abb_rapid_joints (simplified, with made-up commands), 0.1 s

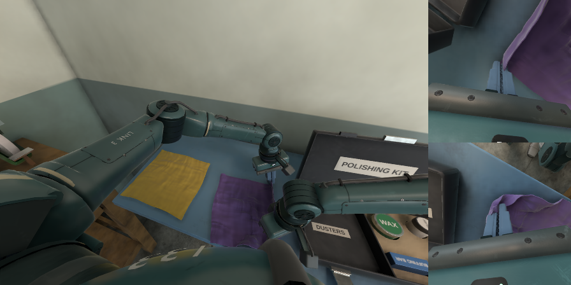R joints 92 26 -119 122 76 -66 -121, 316 -80 35, 0 0 -100, -63 77 -1, 2. L joints 83 6 -105 68 97 -60 -92, 506 -54 37, 0 -25 -97, -48 85 -22, 2. Torso joints 435. Base. Head 20 41. Camera 108 29 531, 71 26 -66, 35 -94 0
T_ROB_R: MoveAbsJ [92.1,26.3,-118.7,122.2,75.8,-66.0,-120.9], v10, fine, tool0;
T_ROB_R: g_MoveTo 1.9;
T_ROB_L: MoveAbsJ [82.9,6.2,-104.7,67.8,96.9,-60.4,-91.6], v10, fine, tool0;
T_ROB_L: g_MoveTo 1.9;
Set_torso [435.0];
Set_base [0.0,0.0,0.0];
Set_head [20.2,41.3];

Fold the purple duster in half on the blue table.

T_ROB_R: MoveAbsJ [92.8,26.5,-119.5,122.4,76.0,-65.3,-121.0], v40, fine, tool0;
T_ROB_R: g_MoveTo 0.4;
T_ROB_L: MoveAbsJ [82.5,6.1,-104.6,67.5,96.7,-60.0,-91.9], v40, fine, tool0;
T_ROB_L: g_MoveTo 0.1;
Set_torso [433.4];
Set_base [-0.2,-0.2,0.0];
Set_head [20.0,41.3];
